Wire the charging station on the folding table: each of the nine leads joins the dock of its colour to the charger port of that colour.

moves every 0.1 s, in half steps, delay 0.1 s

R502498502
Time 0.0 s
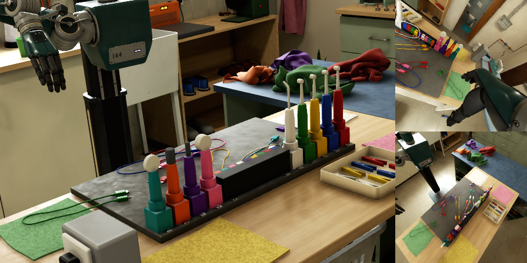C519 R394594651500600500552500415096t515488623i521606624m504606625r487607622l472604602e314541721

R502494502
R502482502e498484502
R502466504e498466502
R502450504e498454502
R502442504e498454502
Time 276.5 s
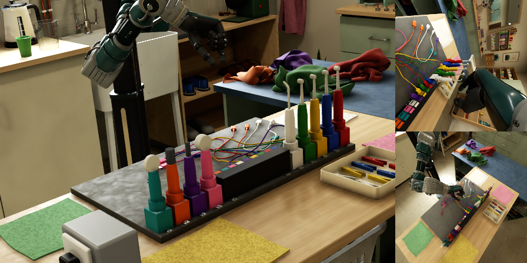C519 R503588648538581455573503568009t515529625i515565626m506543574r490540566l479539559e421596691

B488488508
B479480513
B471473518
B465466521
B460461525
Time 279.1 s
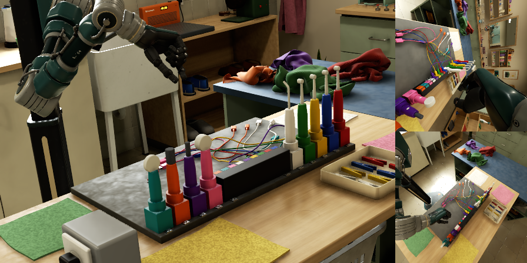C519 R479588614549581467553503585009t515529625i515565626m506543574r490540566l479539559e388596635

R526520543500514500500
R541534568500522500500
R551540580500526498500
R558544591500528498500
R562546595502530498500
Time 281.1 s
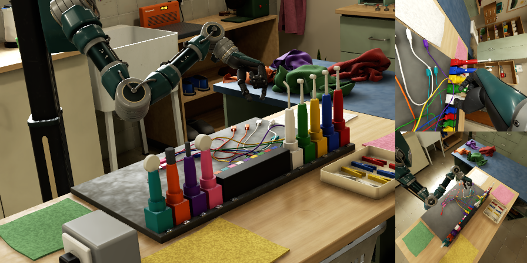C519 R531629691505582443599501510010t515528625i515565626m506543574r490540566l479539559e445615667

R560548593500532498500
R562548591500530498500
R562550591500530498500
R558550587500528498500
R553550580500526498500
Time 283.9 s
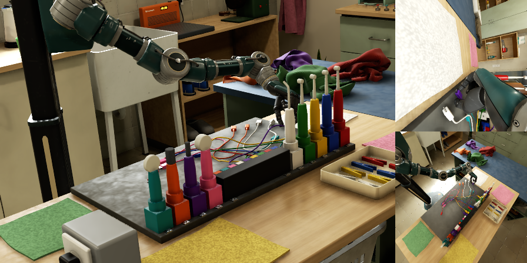C519 R556664725485582444596497471010t513529625i515564626m506543574r490540566l479539559e467607720

hold
R496502500t505501499
R496500500i500501500
R496498500t503506500i501495500
Rt501504501i500495500
Ri500494500
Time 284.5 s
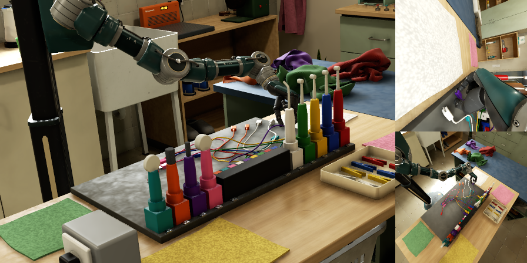C519 R556663725485582444596497471009t514529624i516562626m506543574r490540566l479539559e467608720

Rt501506500i500494500
Rt501507499i501494500
Rt501508499i501493499
Rt502506498i501494498
Rt502513496i502487495m500500498r500500498l500501498
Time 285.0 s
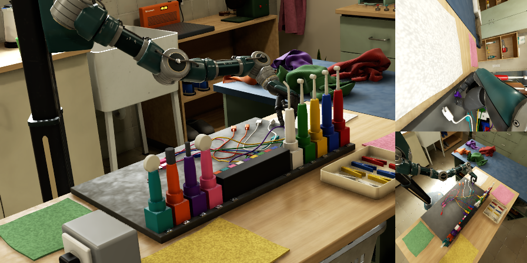C519 R556663725485582444596497471002t514533625i516557626m506543574r490540566l479539559e467608720

Rt503521492i504480491m500500497r500500497l501500497
Rt503522492i504479491m500500497l501500497
Rm500500497r500500497l501501497
Rm500500497r500500497l501501498
Rt503515495i503485494m500500497l500500498
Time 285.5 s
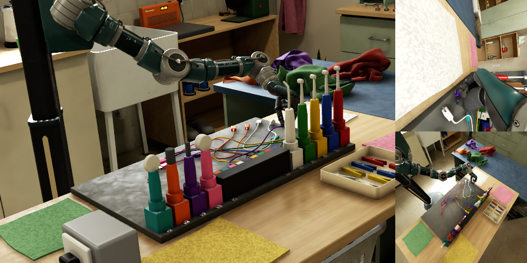C519 R556663725485582444596497471001t513534624i516556626m506543570r490540562l479540556e467608720

Rt503517494i503483493m500500497r500500497l500500498
Rt504519493i504481492m500500497l500500498
R498496502t504521493i504479491m500500497r500501497l500501498
R496486504t504519494i501481492m500500497l500501498
R496472506t506519493i497479490r500501498
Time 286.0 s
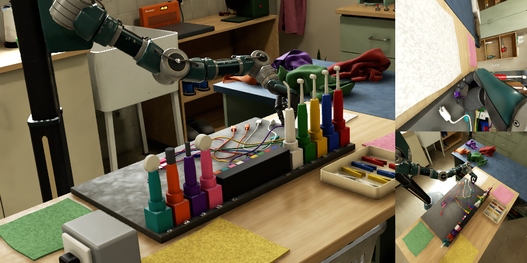C519 R556663725485582444596497471000t511535624i520555626m506543566r490541558l478540553e467607719

R498442502t507514496i499485494m500501498r500501498l500501499
R496430500t507509498i496489496l500501499
R496430500i500490497r500501499
R498436500m500501499r500502499e513484487
R498448502t502511497
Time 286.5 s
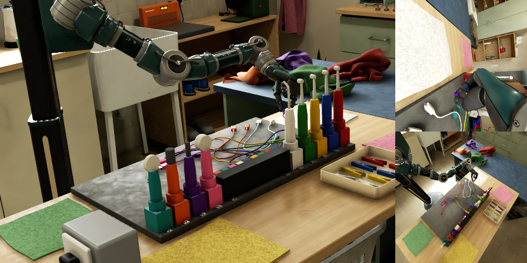C519 R556649725486582445596497471002t516533625i516556626m506544563r490542556l478542551e468608716

R498460502t501511497
R498478500t500511497i502489496
hold
hold
hold
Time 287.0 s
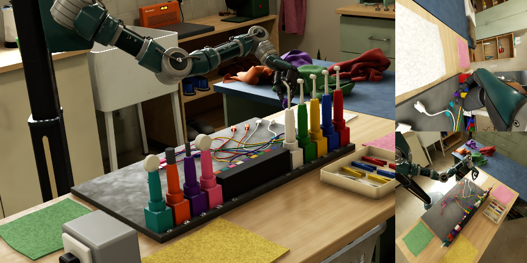C519 R556642725485582444596497471003t516533625i516556626m506545562r490543555l478542551e469606714

hold
hold
Re493506520
Re487512531
Re484514537
Rt500511497e487510531
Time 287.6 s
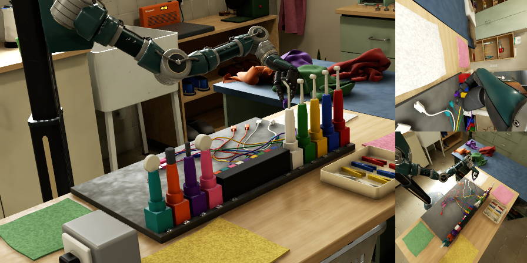C519 R556642725485582445596498471003t516533625i516556626m506545562r490543555l478542551e468607717

hold
hold
hold
hold
R477496485502494498500
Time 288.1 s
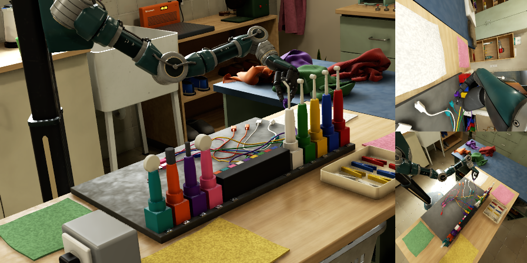C519 R556642725485582444596497471003t514533625i516556626m506545562r490543555l478542551e466609721

R455492466506484498500
R430492443508476498500t501512497i502488496
R419488434510470498500t501514496i502486495e425568395
R409490428512466499500t502516495i503485494e413560382
R407488424514462499500t503518494i503483493
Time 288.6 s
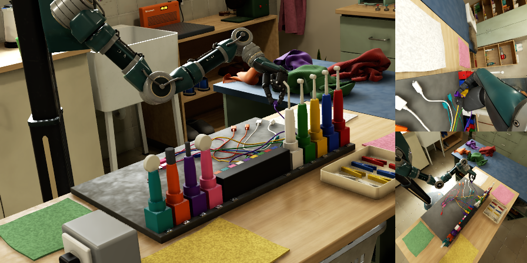C519 R545641716495585447599497485002t514533625i516556626m506545562r490543555l478542551e454622706

R405488422514462501500t503520493i503481492
R405488422514462503500t503522492i502479491
R405490422514462503500t504522492
R405490422514462503500
R405488420514462505500i501479490
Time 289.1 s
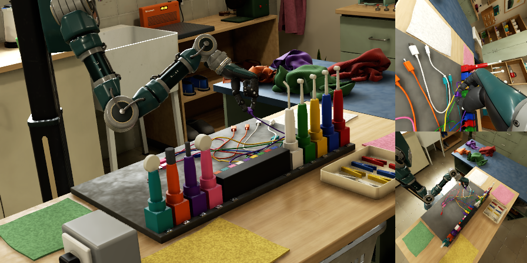C519 R523638697511591459598496518001t512534624i519555626m506545562r490543555l478542551e428629676

R405488420514462507500
R407488422512462507500t507520492
R407492422512462507500
R407494422508462506500t509521493e381436439
R407498422504462504500e384444463
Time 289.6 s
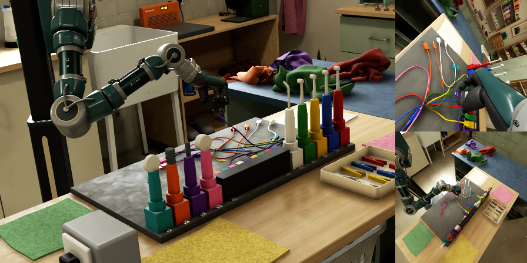C519 R500636678518595474587497549001t512534624i519555626m506545562r490543555l478542551e399618651

R407504424500464500500
R407510424496464496500
R407516424492464494500
R407518424490464492500
R407520424490464492500t508522492e420484535
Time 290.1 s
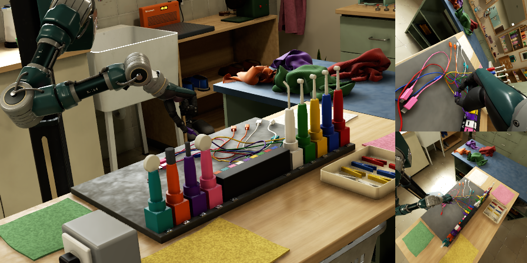C519 R477637659527594481567496574001t513534625i519555626m506545562r490543555l478542551e370606647

R407522424492464490500
R407522424492462490500
R407522422492462490500
R409522422494464490500e477500519
R409522424496464490500e489502512
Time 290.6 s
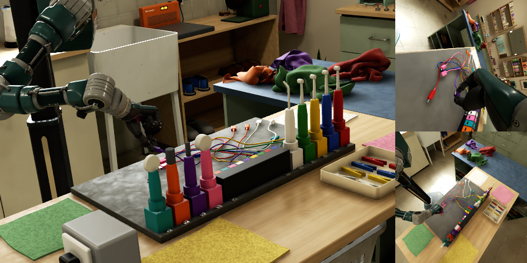C519 R455641640542590486540496592002t516533625i519555626m506545562r490543555l478542551e354602655

R409522424497462488500
R409522424497462488500
R417526430498466490500
R429530441500470492500
R452536460500480496500
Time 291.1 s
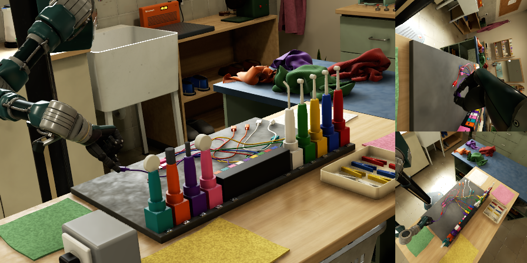C519 R433646621555583498509496599002t516533625i519555626m506545562r490543555l478542551e352601656

R473538479500488500500
R492528494
R498512500498498502500t505517494i499486494
Rt503511497i499491497
R500500504t502512497
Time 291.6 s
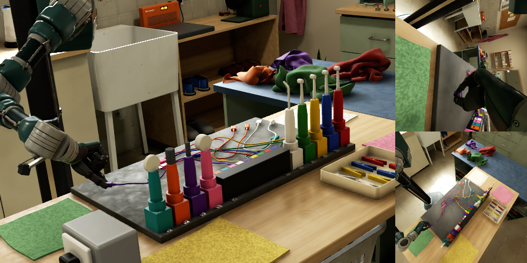C519 R426653615557582504499496600002t517533625i518555626m506545562r490543555l478542551e355600653

Rt500511497i502491497
Rt499511497i501489496
hold
R502514502
R502536502
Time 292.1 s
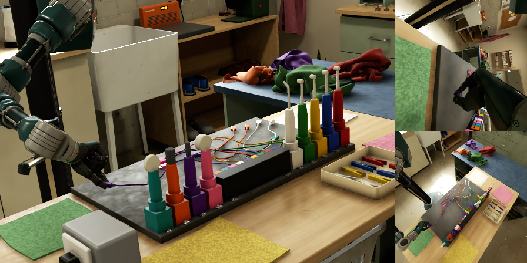C519 R425653615557582504499496600002t517533625i516556626m506545562r490543555l478542551e355600653

R502550502
R502546502
R502530502
hold
R502502504t499511497
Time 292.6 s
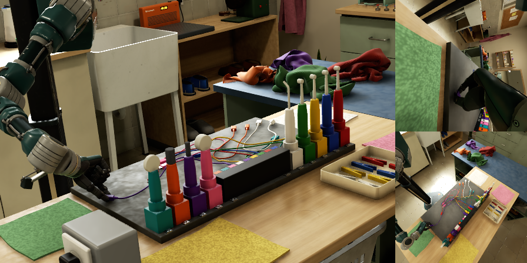C519 R426662615557582504499496600002t517533625i516556626m506545562r490543555l478542551e358604654

Ri502488496
Ri502489496
hold
hold
R504500502
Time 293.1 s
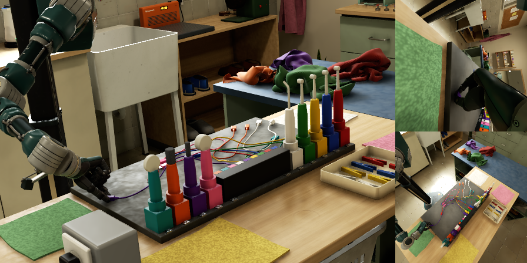C519 R426663615557582504499496600003t515533625i516556626m506545562r490543555l478542551e358604654

hold
hold
Rt501510497
Rt500505499i500495499
Rt500499500i500501500
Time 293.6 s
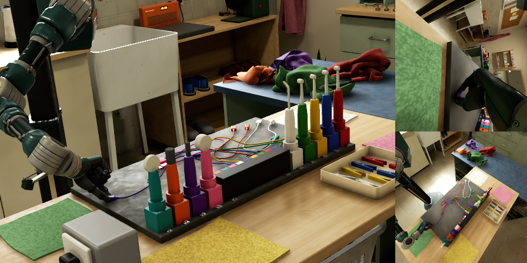C519 R426663615557582504499496600003t515533625i516556626m506545562r490543555l478542551e358604654

hold
Rt500498500i500501500
Rt501498500i500502500
Rt501496500i500503500
Rt500493499i499507499m500500502r500499502l500499501
